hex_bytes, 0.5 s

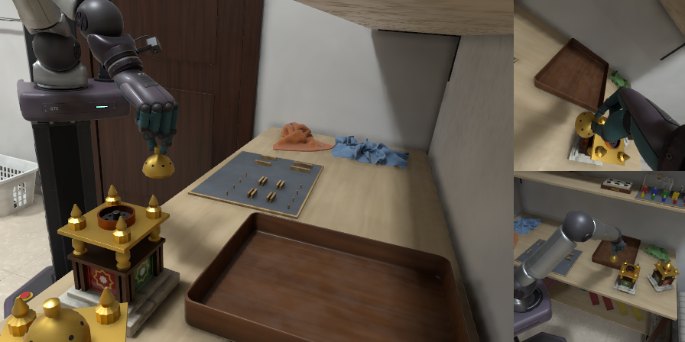R -165 219 647, 1 100 -1, 87 -1 -49, 2, tips 15 34 124, 16 57 126, 7 45 63, -10 43 56, -22 42 51. Camera 472, 3 37 93, 100 -8 0

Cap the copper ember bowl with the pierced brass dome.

3F78EC70A7FD7FFC80FFF800800800800800800800800800800800800800800800
